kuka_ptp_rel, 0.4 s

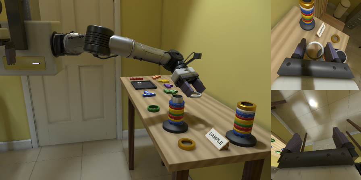R joints 107 5 -85 91 108 -96 88, 441 84 275, 0 0 -100, 0 -100 0, 94. L joints 99 25 102 93 140 76 -101, 375 790 144, 70 43 -57, 52 -85 0, 56. Torso joints 230. Base. Camera 1143 534 394, -95 3 -31, 3 100 1

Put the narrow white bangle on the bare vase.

R: PTP_REL {A1 0.07, A2 -0.06, A3 0.06, A4 -0.07, A5 0.08, A6 -0.04, A7 0.02}
L: PTP_REL {A1 2.68, A2 -8.37, A3 -1.68, A4 8.63, A5 -1.91, A6 4.21, A7 -2.33}
L: GRIP(50.4)
SET_torso({t1 -0.9})
